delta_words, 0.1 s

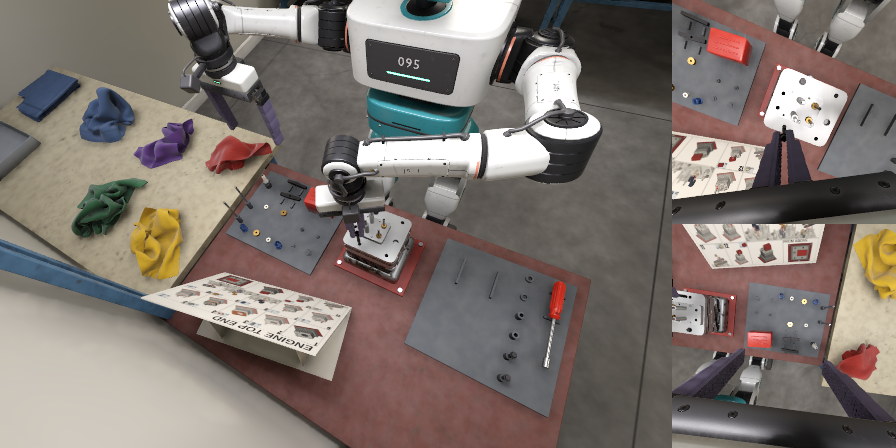R -272 507 536, 0 100 0, -88 0 48, 128. L -48 644 320, 0 100 0, 100 0 3, 9. Base. Camera 866, -13 88 47, 99 15 0

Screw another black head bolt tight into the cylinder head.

R right 0 L down 6 tipaway 0 close 9 B500500500
